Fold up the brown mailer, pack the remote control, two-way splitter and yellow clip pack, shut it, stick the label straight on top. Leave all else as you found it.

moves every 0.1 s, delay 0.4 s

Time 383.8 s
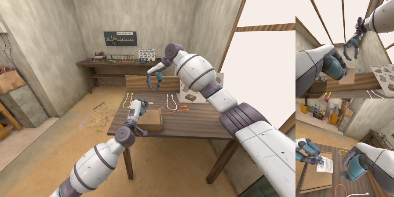C532 R507580420505600498411505546024t521536654i530580655m506580655e584569326 L496600394547527584522589459000t522450651i525435654m509444578e400642259 E500531

R502548500
R501542499500500500500
R500526500
R500509500
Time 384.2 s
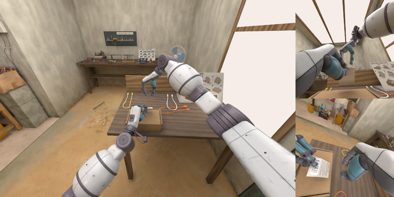C532 R502600424506600497410506542024t521536654i530580655m506580655e578576325 L496607394547527584522588459000t522450651i525435654m509444578e403646254 E500531

hold
hold
R500500500
hold
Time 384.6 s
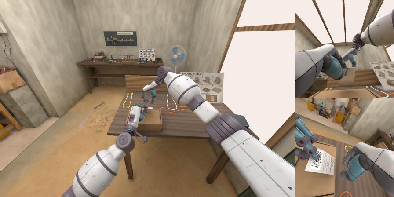C532 R503612423506600497410506542024t521536654i530580655m506580655e578583323 L496606394547527584522588459000t522450651i525435654m509444578e403646254 E500531

hold
R501500500
hold
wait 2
L500506501
